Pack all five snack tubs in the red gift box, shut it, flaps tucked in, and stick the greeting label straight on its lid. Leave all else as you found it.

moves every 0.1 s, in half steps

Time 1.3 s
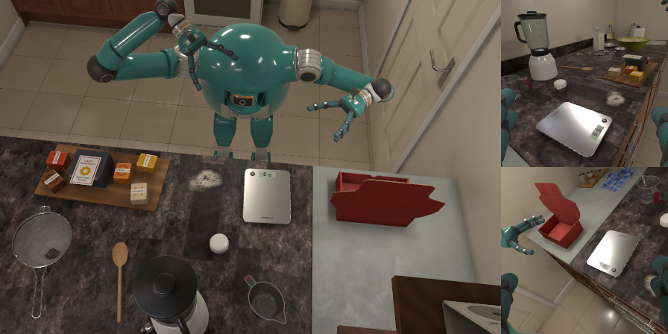C558 R485735487565554446425533443126t500425646i512574647m488574647e390748500 L575766467416517449450510586126t500575645i512426647m488426647e646811544

hold
R500492502 L500492502e495504488
R500474506498500500500e507480496 L499472504498500500500e486504474
R500456508496500499500e509464498 L499454506496500499500e481492469
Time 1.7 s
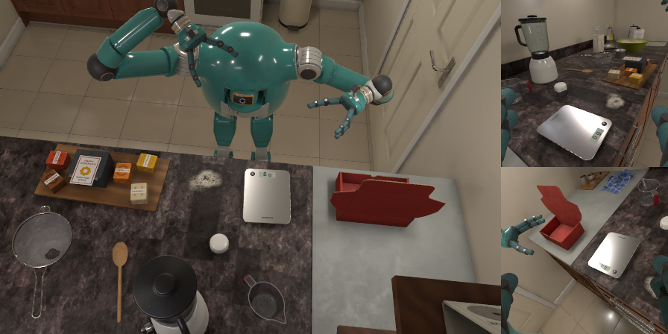C558 R485731488565553445425533442126t500425646i512574647m488574647e391746499 L575761468416517449450511586126t500575645i512426647m488426647e645811541

R500450506e506456508 L501448504e482478473
R501450504e505456514 L500450502500500500500e483472477
R500454500e502462517 L500456500e482470483
R500474492502500500500e495476521 L499476496502500500500e481478495
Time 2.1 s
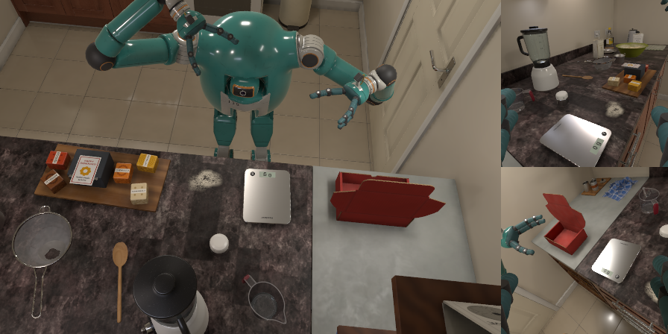C558 R485720489565553445425532442126t500425646i512574647m488574647e392736502 L576750468416516449450512586126t500575645i512426647m488426647e641805535

R499494485504500501500e495494513 L498498491504500499500e482492500
R499506487 L500510492504500499500e490502498
R500506494
hold
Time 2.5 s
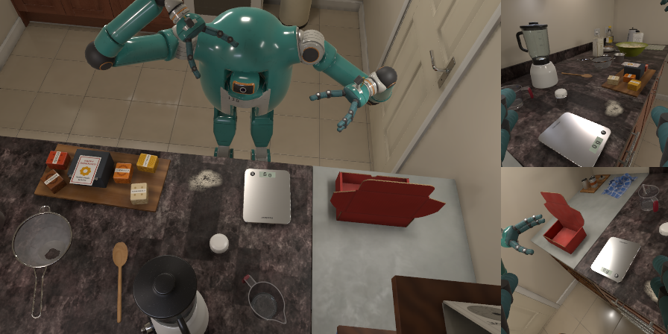C558 R485721486565554446425533443126t500425646i512574647m488574647e391737503 L576752467416517449450510586126t500575645i512426647m488426647e638805535

hold
hold
hold
hold
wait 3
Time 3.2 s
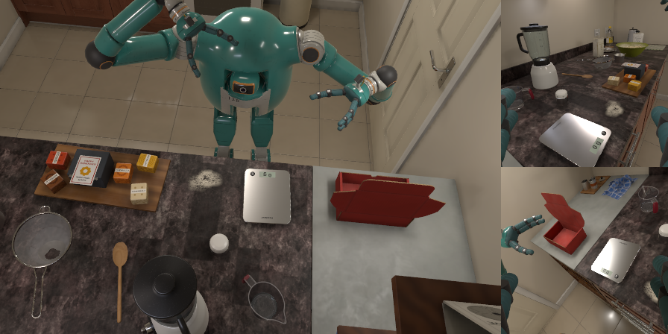C558 R485720487565554446425533443126t500425646i512574647m488574647e391736503 L576751467416517449450510586126t500575645i512426647m488426647e639805535

hold
R500500500
L496498499501500502500
L494494500505500505500
L489492501508502510500
L485490502511504515500
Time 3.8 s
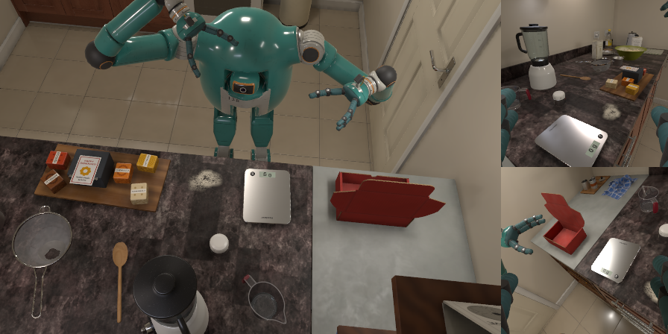C558 R485720487565554446425533443126t500425646i512574647m488574647e391736503 L574750467415516450450505587126t500575645i512426647m488426647e639804534

L481488501512504517500
L479484503516504520500e500496498
L477480502519504523500e502494499
L474478504522506526500e500496494
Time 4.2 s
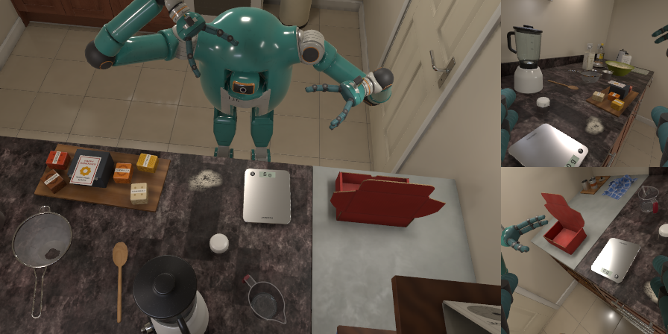C558 R485720487565554446425533443126t500425646i512574647m488574647e391736503 L569747467411508454453487588126t500575645i512426647m488426647e639804534

L470478505528508530500e498498491
L470474505531510532500e498498491
L470472505535512535500e499498489
L470470505540512539500
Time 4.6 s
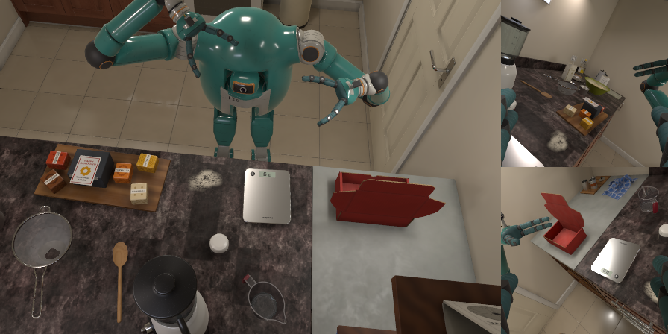C558 R485720487565554446425533443126t500425646i512574647m488574647e391736503 L563741469408496462467456584126t500575645i512426647m488426647e638803531

L470468503544514540500
L470464503545518542500
L470466503551520544500
L473466502557522545500
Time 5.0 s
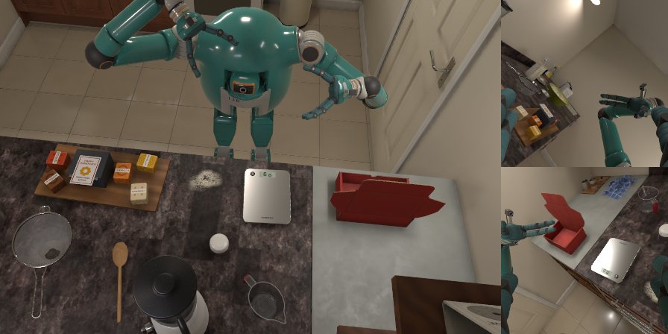C558 R485720487565554446425533443126t500425646i512574647m488574647e391736503 L556733469407479469496423564126t500575645i512426647m488426647e638803528

L476466498561524546500
L481466495563526546500
L483464492568530550500
L486464488571534553500e492498482
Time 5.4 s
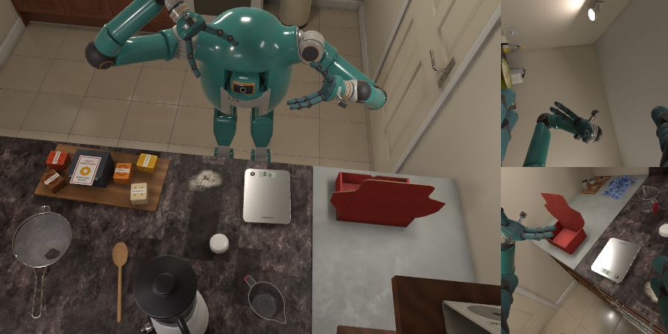C558 R485720487565554446425533443126t500425646i512574647m488574647e391736503 L551725469413460472537409517126t500575645i512426647m488426647e637801526

L490464483573536553500e491498479
L491466477577540554500e491494477
L495470470581542557500
L497474460583544558500
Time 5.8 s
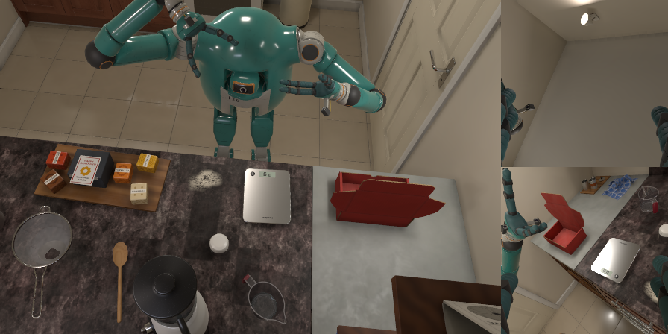C558 R485720487565554446425533443126t500425646i512574647m488574647e391736503 L550717463425442468565440454126t500575645i512426647m488426647e636800521

L497482454585546558500
L497494448586546559500
L494506443586544559500e492488475
L490518440586542559500e494482476
